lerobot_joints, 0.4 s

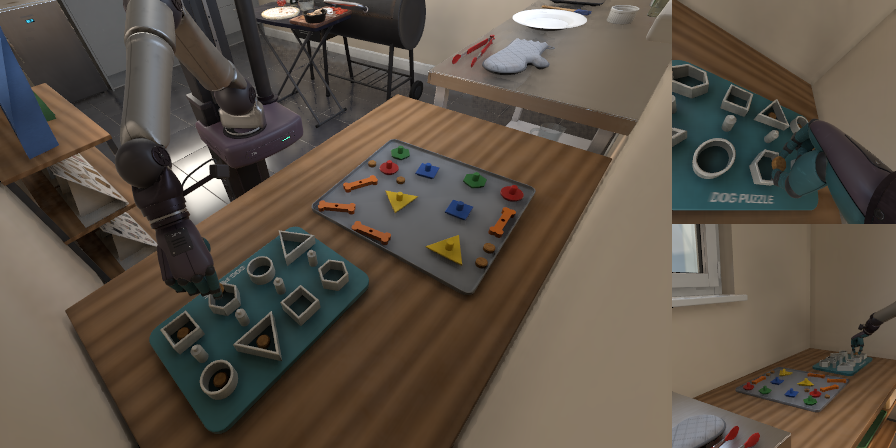R joints 48 38 15 78 13 32 -36, 588 -341 78, 0 0 -100, 98 -21 0, 9, tips 15 30 124, 15 63 125, 7 45 63, -11 43 56, -22 42 51. Torso joints 536. Base. Camera 1000 -356 564, -56 41 -72, 64 77 -7
{"j1.pos": 48.4, "j2.pos": 37.7, "j3.pos": 14.9, "j4.pos": 77.8, "j5.pos": 13.2, "j6.pos": 32.3, "j7.pos": -36.2, "grip.pos": 9, "thumb_x.pos": 15.3, "thumb_y.pos": 30.1, "thumb_z.pos": 124.0, "index_x.pos": 15.2, "index_y.pos": 62.7, "index_z.pos": 125.4, "middle_x.pos": 6.9, "middle_y.pos": 44.6, "middle_z.pos": 62.8, "ring_x.pos": -10.5, "ring_y.pos": 43.3, "ring_z.pos": 55.8, "little_x.pos": -22.2, "little_y.pos": 42.2, "little_z.pos": 51.0, "t1.pos": 536.1, "forward.pos": 0.0, "left.pos": 0.0, "turn_left.pos": 0.0}

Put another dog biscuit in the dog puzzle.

{"j1.pos": 48.3, "j2.pos": 38.0, "j3.pos": 15.0, "j4.pos": 78.4, "j5.pos": 13.2, "j6.pos": 31.4, "j7.pos": -36.3, "grip.pos": 0, "thumb_x.pos": 17.2, "thumb_y.pos": 41.0, "thumb_z.pos": 121.0, "index_x.pos": 17.0, "index_y.pos": 52.4, "index_z.pos": 122.6, "middle_x.pos": 6.9, "middle_y.pos": 44.6, "middle_z.pos": 62.7, "ring_x.pos": -10.7, "ring_y.pos": 43.6, "ring_z.pos": 55.5, "little_x.pos": -21.8, "little_y.pos": 42.2, "little_z.pos": 51.1, "t1.pos": 536.1, "forward.pos": -0.1, "left.pos": -0.1, "turn_left.pos": 0.0}
